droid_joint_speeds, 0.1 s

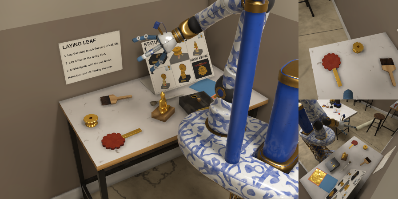R joints 10 -15 -8 141 75 53 -4, 424 85 1199, 58 65 -49, 58 -76 -31, 142, tips 0 -82 147, 71 41 147, -71 41 147. Torso joints 589. Base. Camera -422 925 1763, 58 -60 -55, -73 -69 -3

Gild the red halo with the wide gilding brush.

[0.01, 0.02, -0.01, -0.01, -0.01, 0.02, -0.01, 0.00, 0.000, 0.000, 0.000, 0.000, 0.000, 0.000, 0.000, 0.000, 0.000, 0.000, 0.070, -0.029, 0.00]
